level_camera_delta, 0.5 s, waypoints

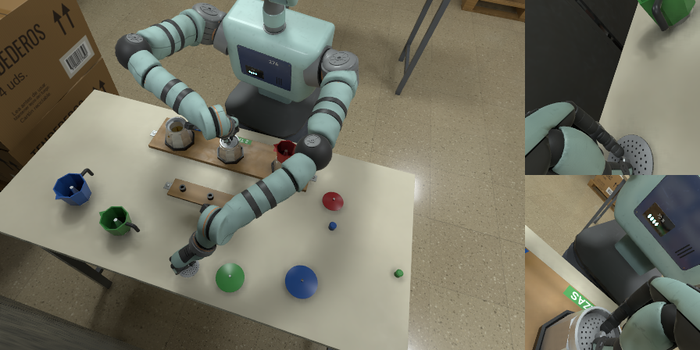R -69 745 619, 0 100 0, 42 0 91, 1, tips 13 28 104, 13 47 106, 5 37 61. L -164 817 248, 0 100 0, 86 0 50, 2, tips 13 -29 105, 13 -49 106, 5 -37 62. Base. Camera 821, 4 83 55, 100 -4 0

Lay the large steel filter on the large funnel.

R489465491500511500510t500491500i499510500m500500501 L500500500500500500498t500496499i500505499m500500499 B500500500
